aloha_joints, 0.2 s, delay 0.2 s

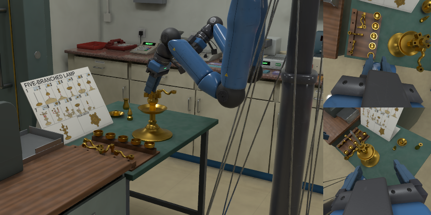R joints 45 -9 139 47 -110 -54, 384 -301 323, 58 39 -71, 56 -83 0, 94. L joints -27 -2 129 -5 -105 10, 431 57 264, 37 -9 -93, -26 -97 -1, 24. Torso joints 729. Base. Camera -34 1625 673, 25 -93 -28, -96 -26 2
[-0.475, -0.029, 2.247, -0.090, -1.838, 0.174, 0.26, 0.780, -0.163, 2.423, 0.825, -1.928, -0.938, 1.00, 0.729, 0.000, 0.000, 0.000]

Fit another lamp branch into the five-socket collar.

[-0.371, 0.078, 2.065, -0.117, -1.893, 0.336, 0.26, 0.779, -0.163, 2.422, 0.824, -1.928, -0.937, 1.00, 0.729, 0.000, 0.000, 0.000]
